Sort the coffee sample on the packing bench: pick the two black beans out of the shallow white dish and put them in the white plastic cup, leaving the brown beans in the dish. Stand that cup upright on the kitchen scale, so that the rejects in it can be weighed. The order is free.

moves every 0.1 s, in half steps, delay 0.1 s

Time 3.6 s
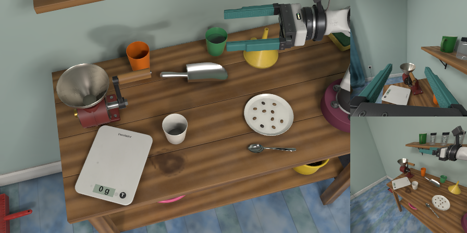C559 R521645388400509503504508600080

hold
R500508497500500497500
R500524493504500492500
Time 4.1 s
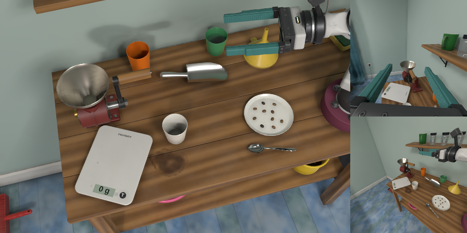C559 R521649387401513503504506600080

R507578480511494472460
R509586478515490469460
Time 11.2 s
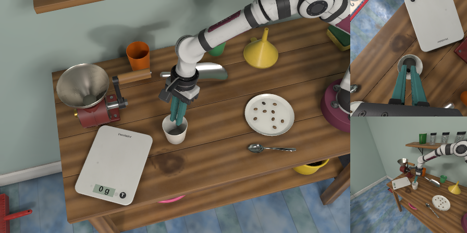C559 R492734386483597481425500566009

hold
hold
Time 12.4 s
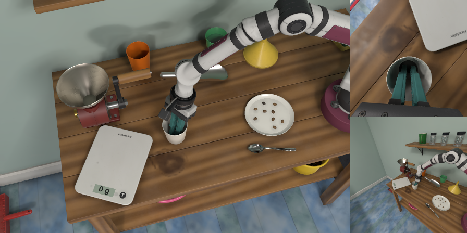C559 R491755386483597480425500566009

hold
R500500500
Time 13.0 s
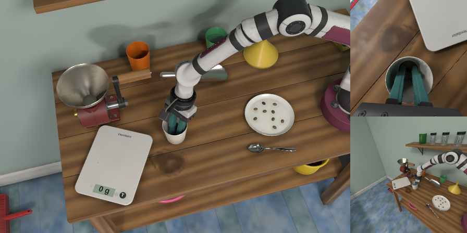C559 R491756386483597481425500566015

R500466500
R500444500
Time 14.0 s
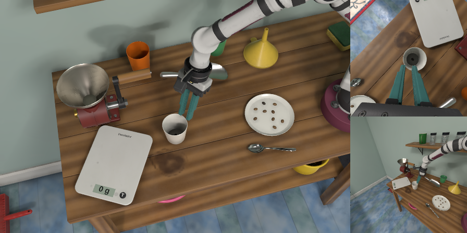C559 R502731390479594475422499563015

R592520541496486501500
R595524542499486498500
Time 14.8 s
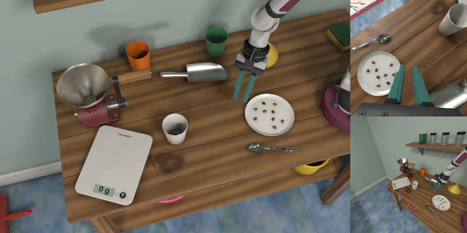C559 R542740408483593468411499545018

R583524536503488498500
R565520527502490496500
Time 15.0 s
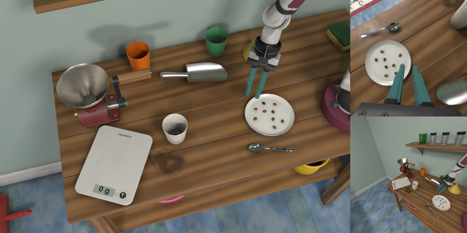C559 R552743412485593468409499541018

R543514518502492496500
R522508509
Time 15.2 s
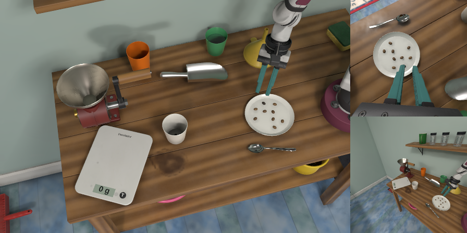C559 R559745415486594467407499537018

hold
hold
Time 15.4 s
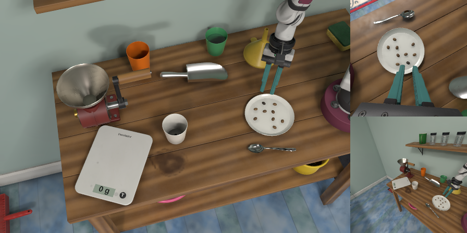C559 R562745416487594468407500536018

hold
R498516494
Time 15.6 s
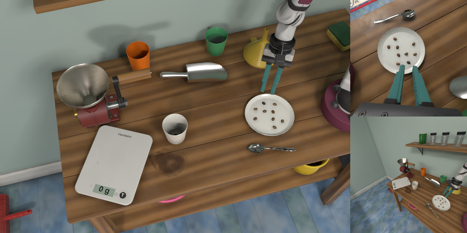C559 R562746416488594468407500536018

R494530485
R493538480
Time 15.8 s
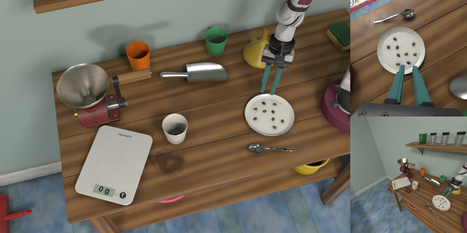C559 R561747415488594468407500536018

R493542483
R496534488
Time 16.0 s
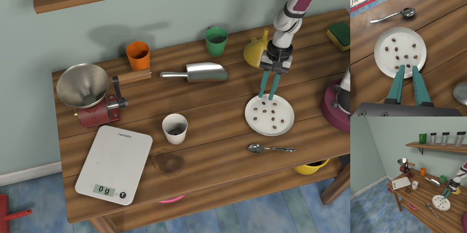C559 R560752413488594468407500536018

R497520492
R499510496
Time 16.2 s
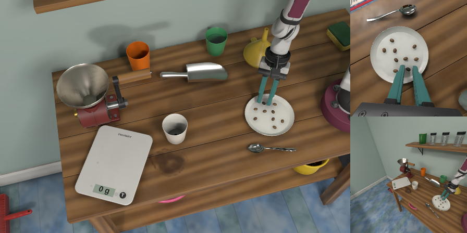C559 R560756412488594468407500536018

hold
hold
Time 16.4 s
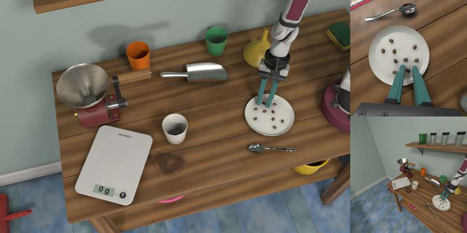C559 R560756411488594468407500536018

hold
R500502500500500500497
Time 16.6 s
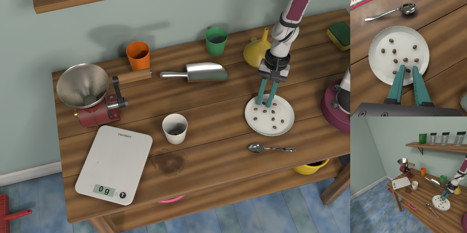C559 R560756411488594468407500536018

hold
hold
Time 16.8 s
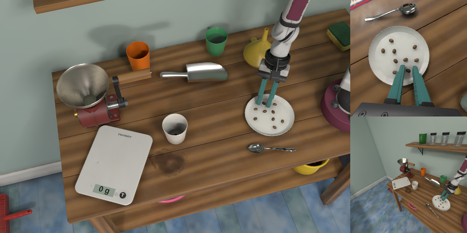C559 R560756411488594468407500536016

R500502500500500500497
hold
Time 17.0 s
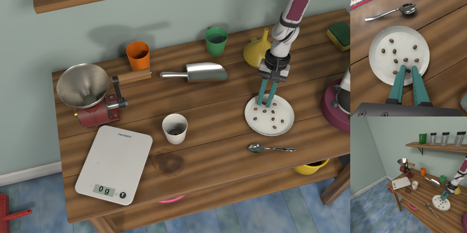C559 R560756411488594468407500536013

R498502501500500500497
hold
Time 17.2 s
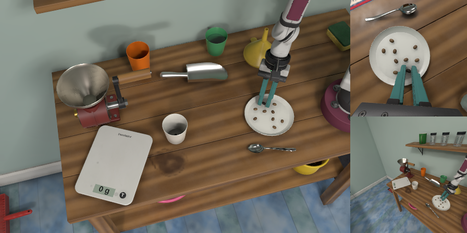C559 R560756411488594468407500536011

R498502501500500500497
hold
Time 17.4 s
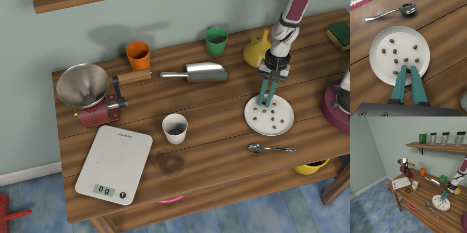C559 R560756411488594468407500536011

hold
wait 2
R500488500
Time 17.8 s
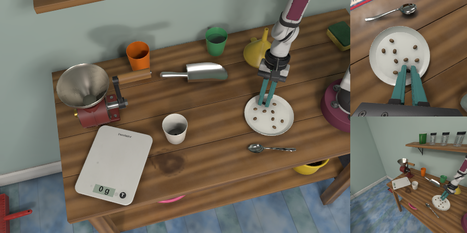C559 R560756411488594468407500536010

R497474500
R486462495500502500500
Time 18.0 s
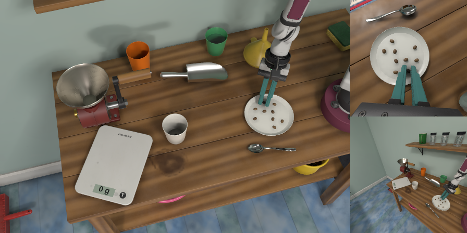C559 R560755411488594468407500536010

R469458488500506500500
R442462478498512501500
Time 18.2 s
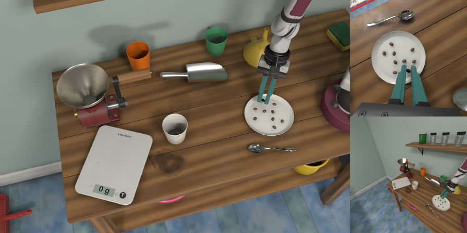C559 R558750411487594468407500537011

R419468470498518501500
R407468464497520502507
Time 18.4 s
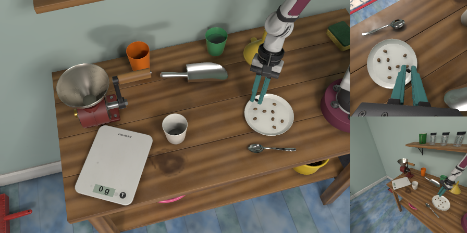C559 R548746407485594470410500544012

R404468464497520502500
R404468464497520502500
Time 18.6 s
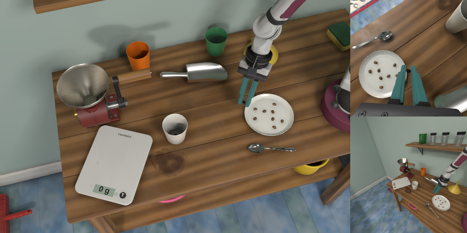C559 R538742403483594470413500550012

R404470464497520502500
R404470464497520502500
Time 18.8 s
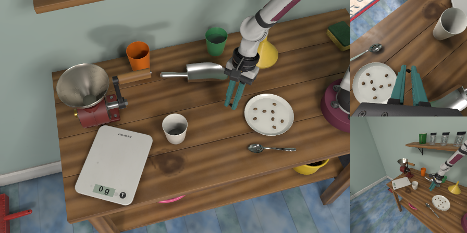C559 R530740400481594471416500555012

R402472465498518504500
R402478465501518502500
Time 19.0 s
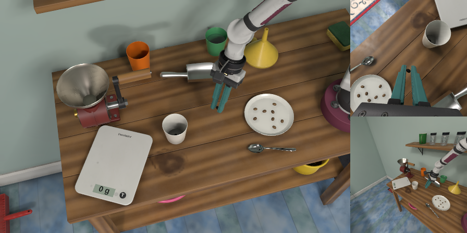C559 R519737396479594472421501561011

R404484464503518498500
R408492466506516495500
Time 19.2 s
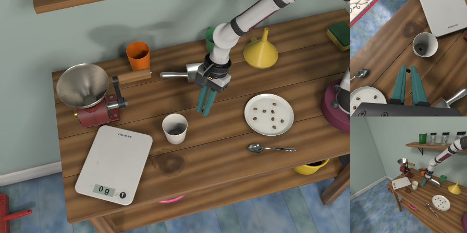C559 R506734392479594475426501567011

R416500470508514494500
R435502476506510495500
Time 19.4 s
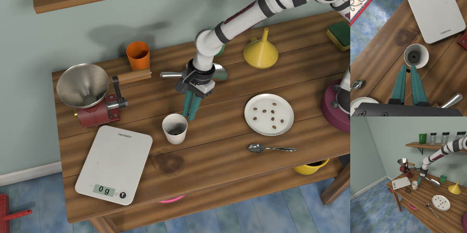C559 R499734389480596478428501570011

R457504485506506498500
R478504494
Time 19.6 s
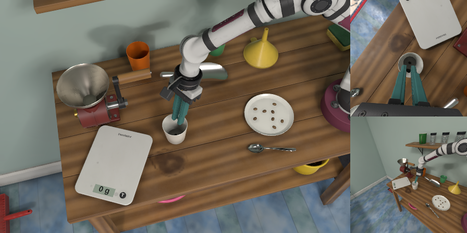C559 R492734387481597482431500573011

hold
hold
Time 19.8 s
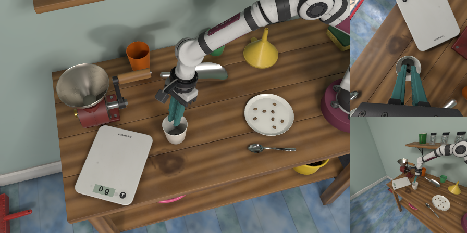C559 R491734386481597483431500573011

R500500500
R500502500
R500516500
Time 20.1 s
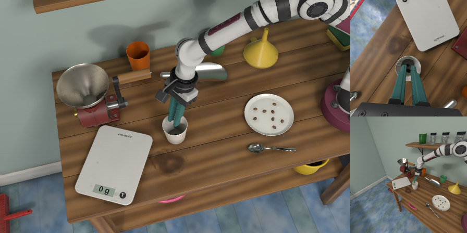C559 R491734386481597482431500573011

R500532500
R499548498
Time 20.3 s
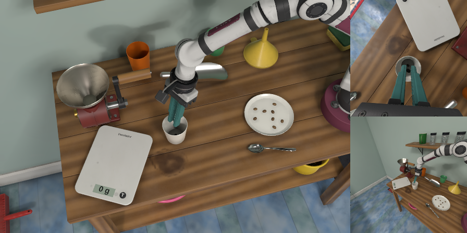C559 R491736386481597482431500573011

R499560498
R500560500
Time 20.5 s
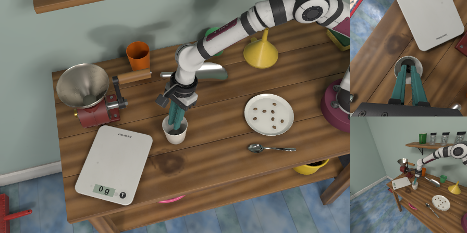C559 R491741386481597482431500573011

R500556500
R498542501
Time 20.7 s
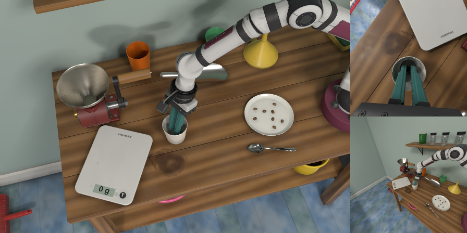C559 R491748386481597482431500573011

R498528501500502500510
R500514500500502500506
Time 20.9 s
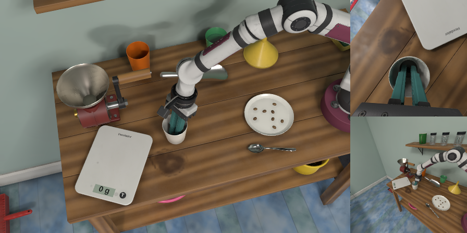C559 R491754386481597482431500573011

hold
hold
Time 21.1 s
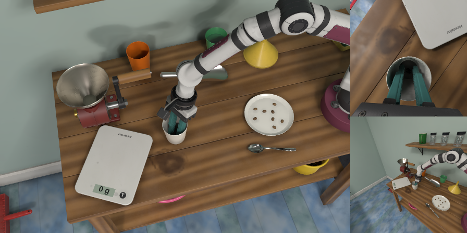C559 R491755386481597482432500573020

hold
hold
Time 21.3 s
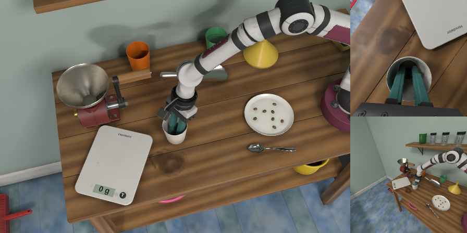C559 R491755386481597483432500573017

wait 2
R500484500
R500466500
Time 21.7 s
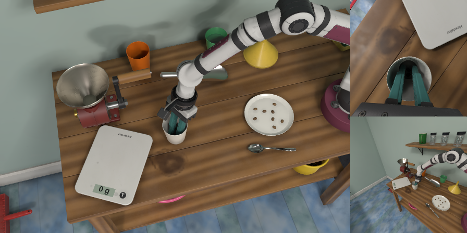C559 R491754386481597483432500573017

R500444500
R500428500
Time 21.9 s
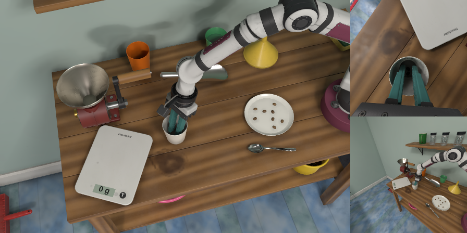C559 R491749386481597483432500573017

R500422500
R500424500498500501540
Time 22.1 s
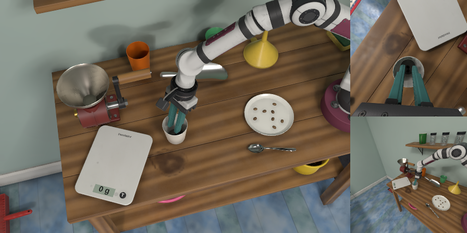C559 R491739386481597483432500573017

R501446502495502504540
R503474500493506508540
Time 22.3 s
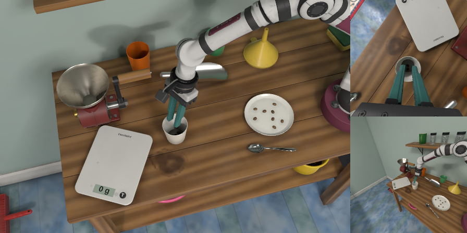C559 R491733386479596482432499573017

R503492500491508512540
R504500502488512514540
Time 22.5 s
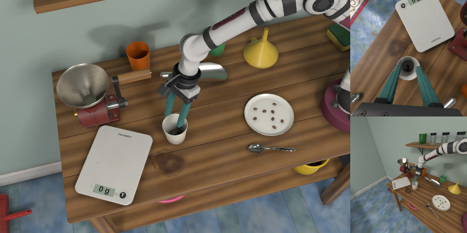C559 R491731386476595480434499575045

R505502504486516518528
R505500504484520519500
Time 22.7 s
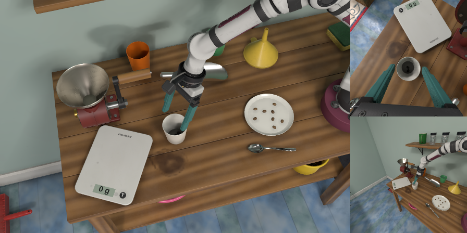C559 R492731387469592476438499579074

R506502505486518518500
R506502505487512517500
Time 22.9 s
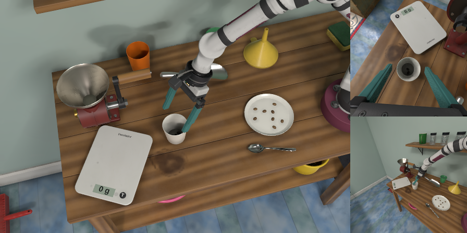C559 R492731387460588474444500583080

R505502506491508512500
R504502505496504505500
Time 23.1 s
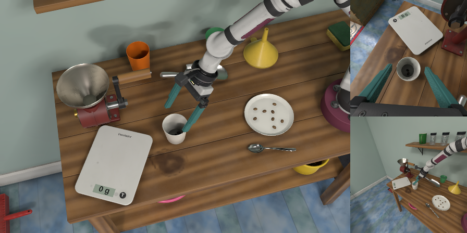C559 R493731388453584472449500586080

hold
R499500498498500501500
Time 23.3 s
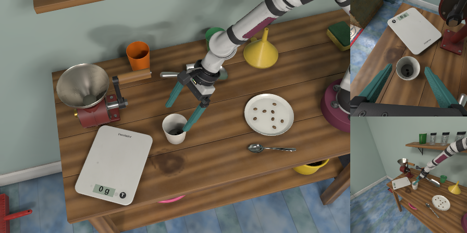C559 R493732388452583472449500586080

hold
R500500500
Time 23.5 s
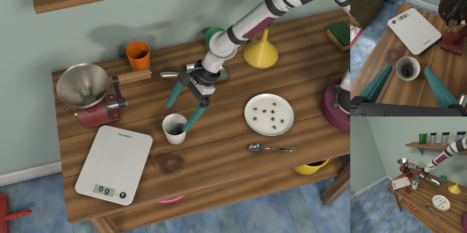C559 R493732388452583471449500586080

R500502500
R498510497
